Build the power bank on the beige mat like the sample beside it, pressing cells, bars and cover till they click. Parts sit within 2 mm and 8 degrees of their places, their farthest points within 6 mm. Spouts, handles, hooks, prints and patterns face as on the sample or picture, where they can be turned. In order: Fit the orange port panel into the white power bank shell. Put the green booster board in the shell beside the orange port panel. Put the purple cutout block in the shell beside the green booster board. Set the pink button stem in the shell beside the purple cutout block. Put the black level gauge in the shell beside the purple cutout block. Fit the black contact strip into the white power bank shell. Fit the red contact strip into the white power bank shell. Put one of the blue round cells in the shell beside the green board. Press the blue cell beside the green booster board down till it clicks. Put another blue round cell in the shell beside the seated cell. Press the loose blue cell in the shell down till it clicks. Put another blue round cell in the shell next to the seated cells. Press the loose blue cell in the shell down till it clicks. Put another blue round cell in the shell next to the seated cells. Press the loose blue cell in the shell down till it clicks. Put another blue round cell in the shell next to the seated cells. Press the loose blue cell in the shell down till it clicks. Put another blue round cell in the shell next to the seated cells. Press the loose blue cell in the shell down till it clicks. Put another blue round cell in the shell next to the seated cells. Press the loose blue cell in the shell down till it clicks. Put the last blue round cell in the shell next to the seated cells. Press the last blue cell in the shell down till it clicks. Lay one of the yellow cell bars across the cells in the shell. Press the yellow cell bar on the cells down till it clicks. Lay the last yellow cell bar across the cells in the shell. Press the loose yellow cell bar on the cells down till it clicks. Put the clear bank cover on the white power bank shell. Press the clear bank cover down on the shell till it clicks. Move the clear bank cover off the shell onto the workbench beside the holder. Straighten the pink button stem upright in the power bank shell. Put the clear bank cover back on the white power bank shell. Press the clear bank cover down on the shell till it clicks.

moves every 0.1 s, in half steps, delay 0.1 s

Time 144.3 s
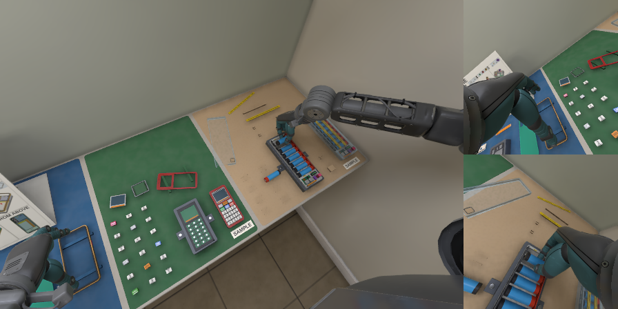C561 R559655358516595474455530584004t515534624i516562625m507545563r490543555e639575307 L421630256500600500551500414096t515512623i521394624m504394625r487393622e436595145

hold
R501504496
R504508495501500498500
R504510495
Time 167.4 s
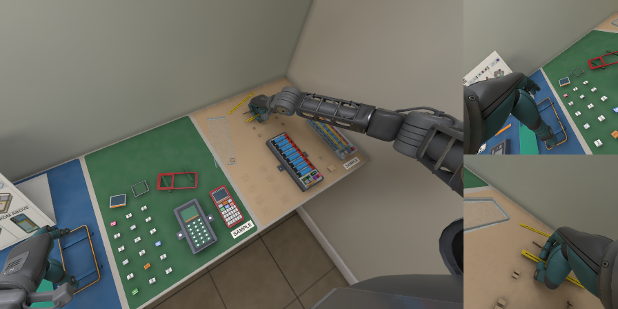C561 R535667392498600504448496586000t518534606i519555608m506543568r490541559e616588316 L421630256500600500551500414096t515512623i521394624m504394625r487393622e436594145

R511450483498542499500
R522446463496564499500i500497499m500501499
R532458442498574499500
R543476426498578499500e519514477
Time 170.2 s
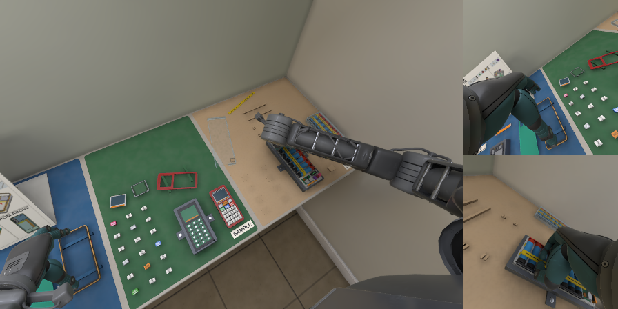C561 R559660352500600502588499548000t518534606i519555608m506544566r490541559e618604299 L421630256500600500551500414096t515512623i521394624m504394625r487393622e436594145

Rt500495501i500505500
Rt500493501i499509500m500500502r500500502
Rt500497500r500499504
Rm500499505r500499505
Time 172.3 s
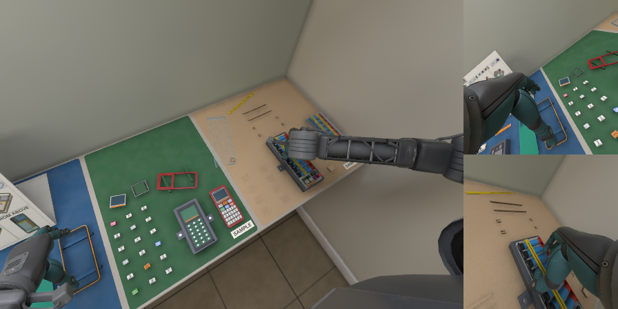C561 R562658347501600503514497599026t516519607i517575607m506543574r490540566e640581301 L421630256500600500551500414096t515512623i521394624m504394625r487393622e436595145

R511500481500402500500
R511502483500408500500
R507506486499418502500
R505506491499442502500
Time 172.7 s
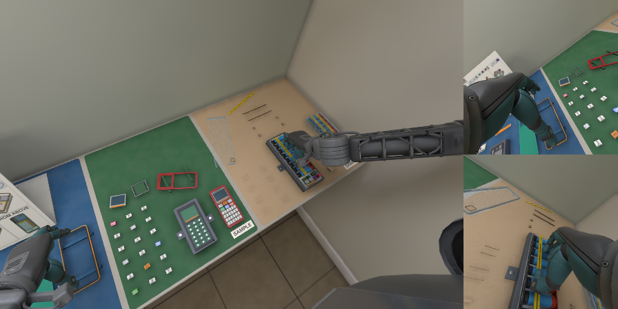C561 R563659344500600503458497591026t516519606i517575607m506543574r490540566e648561302 L421630256500600500551500414096t515512623i521394624m504394625r487393622e436594145

R503502499499474502500
R500500500499494502500
hold
hold
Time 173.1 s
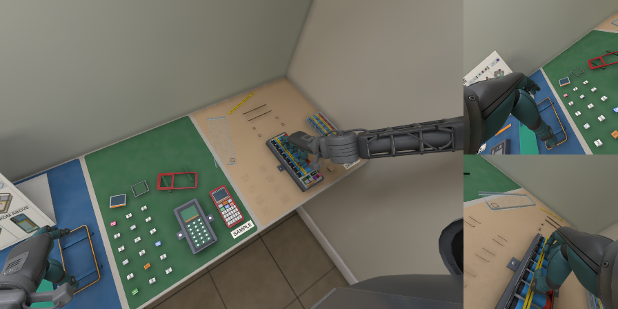C561 R564659344499600503447497585026t516519606i517575607m506543574r490540566e649558303 L421630256500600500551500414096t515512623i521394624m504394625r487393622e436594145

R501504503
R501508503
hold
R500504500
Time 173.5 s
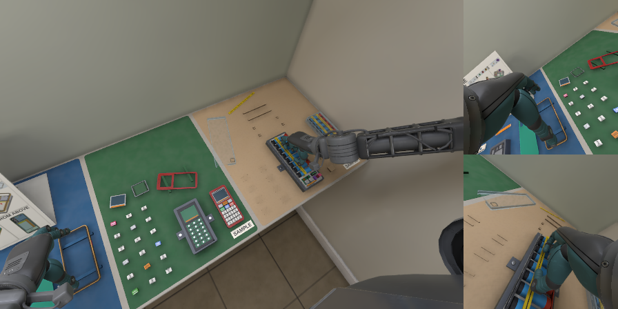C561 R564660344499600503447497585026t516519606i517575607m506543574r490540566e649559303 L421630256500600500551500414096t515512623i521394624m504394625r487393622e436594145

R500502500501502498500
R500502500501504498500
R500506500500504500500
R500510500i499500501
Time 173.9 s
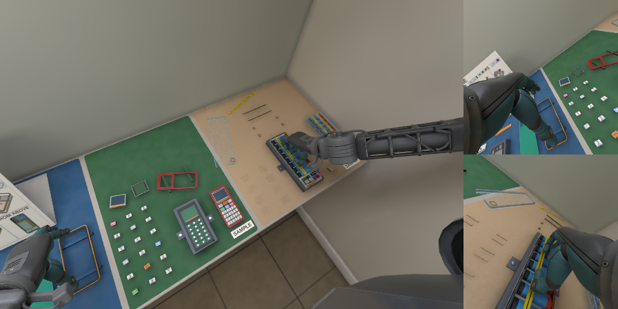C561 R564661344499600503449497586026t516519606i517575607m506543574r490540566e648559302 L421630256500600500551500414096t515512623i521394624m504394625r487393622e436594145

R500520500
R501530498t500499501
R503532499i499502501
hold
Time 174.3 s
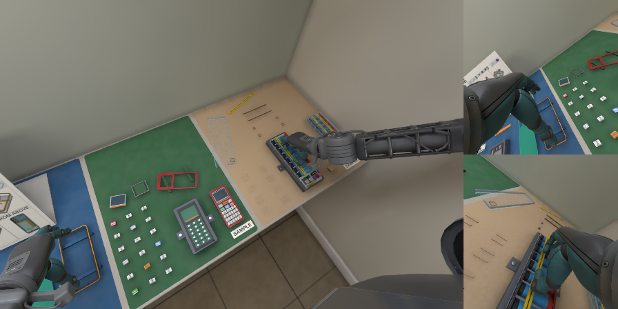C561 R564661344499600503449497586025t516519606i516574607m506543574r490540566e648560302 L422630256500600500551500414096t515512623i521394624m504394625r487393622e436594145

Ri499502502
hold
R501528498t501505501i500496502
R501508498t501508501
R497488503t500503500i500498500m500500499r500500499
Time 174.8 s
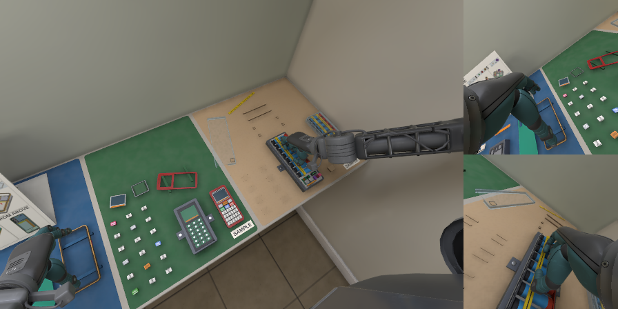C561 R564661344500600503449498586022t516521606i517573607m506543574r490540566e648560303 L421630256500600500551500414096t515512623i521394624m504394625r487393622e436595145

R474488529502496501500t500502499i500498499m500500497r500500497
R447494561502490501500t500500499i500498499
R429500582500486500500m500500497r500500497
R422500588500486500500t501503501i500496501m500500503r500500503
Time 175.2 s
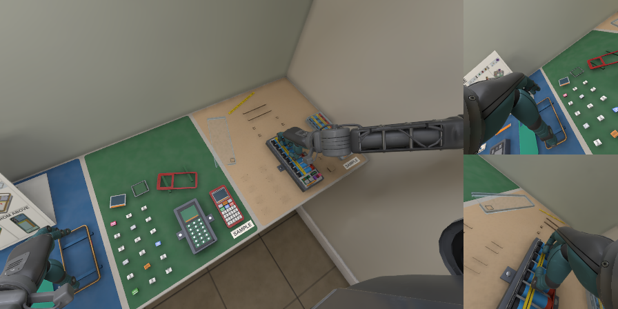C561 R556660353500600503445498584019t516523606i517571607m506543571r490541563e644569304 L421630256500600500551500414096t515512623i521394624m504394625r487393622e436595145

R422500588500486500500t501504501i501496501
R422500588500486500500i501496501
R423500586500488500500t500503500i500496500r500500501e424544542
R452500555502492501500i500497500
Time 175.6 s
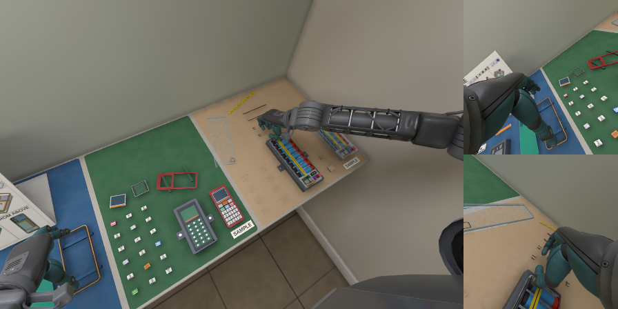C561 R540659371500600501437499578013t517527607i518566608m506543574r490540566e629581312 L421630256500600500551500414096t515512623i521394624m504394625r487393622e436595145

R484498520502496501500t500502500
Rt500499499
R503502499t500501499i500496499m500500497r500500498
Rt500499500i500499500m499500500r500499500
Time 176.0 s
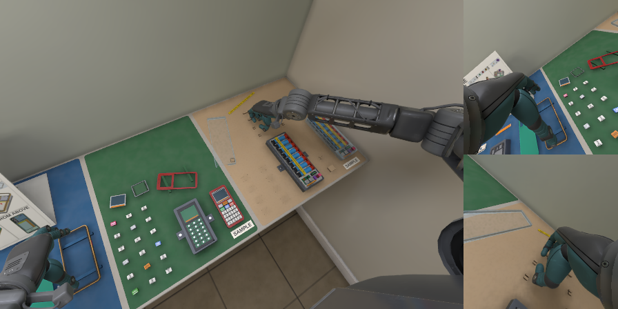C561 R536659376500600502435499576010t517529606i518564608m506543574r490540566e627582314 L421630256500600500551500414096t515512623i521394624m504394625r487393622e436595145

Rt500502499i500498499m500500499r500500499
Rt501501500i500502500m500500502r500500501
R487500517500498500500t500501500m500500501
R445502567500490500500
